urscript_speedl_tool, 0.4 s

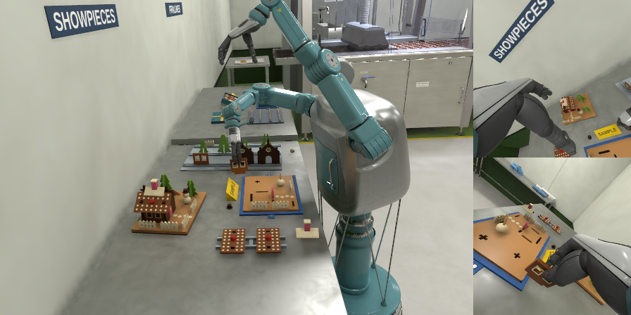R -28 614 1430, 7 98 -19, -8 -18 -98, 3, tips 15 37 124, 21 55 126, 4 56 125. L -4 187 1304, -6 100 -1, 98 6 20, 96, tips 15 12 123, 21 -106 124, 4 -106 125. Base. Camera 711, -2 39 92, 100 6 0

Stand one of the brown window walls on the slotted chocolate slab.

speedl(in_tool([0.129, 0.176, 0.054, -0.25, 0.12, -0.08]), a=5) # right
rq_move(255) # right
set_thumb([0.000, 0.000, 0.000]) # right
set_index([0.000, 0.000, 0.000]) # right
set_middle([0.000, 0.000, 0.000]) # right
speedl(in_tool([0.000, 0.000, 0.000, 0.00, 0.00, 0.00]), a=5) # left
rq_move(0) # left
set_thumb([0.000, 0.000, 0.000]) # left
set_index([0.000, 0.000, 0.000]) # left
set_middle([0.000, 0.000, 0.000]) # left
set_base([0.000, 0.000, 0.000])
